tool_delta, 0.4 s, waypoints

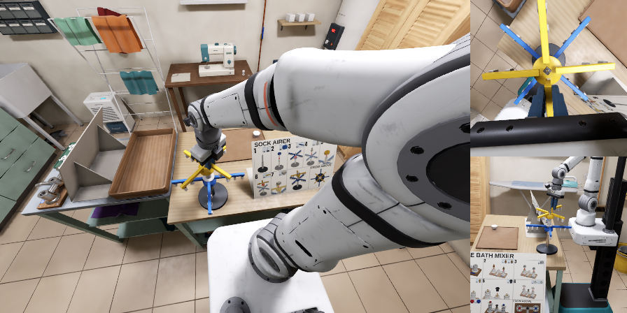R -88 451 331, -9 99 6, 60 0 80, 11. Base. Head -9 51. Camera 756, 0 78 63, 100 0 0

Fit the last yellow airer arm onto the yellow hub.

R500500514500500500489 B500500500 E501500
